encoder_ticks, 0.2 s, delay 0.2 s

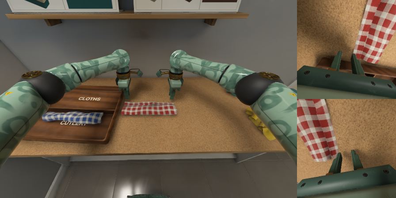R joints 99 17 -92 57 127 -108 -14, 624 -136 855, -9 1 -100, 100 -1 -9, 28. L joints 99 15 -92 56 127 -109 -14, 624 127 857, -10 0 -100, -100 0 10, 28. Torso joints 232. Base. Head 0 46. Camera 194 0 1267, 70 0 -72, 0 -100 0
3170,2237,1004,2700,3488,817,1884,28,3176,2216,998,2682,3498,810,1890,28,232,0,0,2048,2048,2569

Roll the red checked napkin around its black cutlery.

3182,2243,1006,2721,3482,820,1898,28,3188,2226,1000,2709,3491,815,1906,28,232,0,0,2048,2049,2568
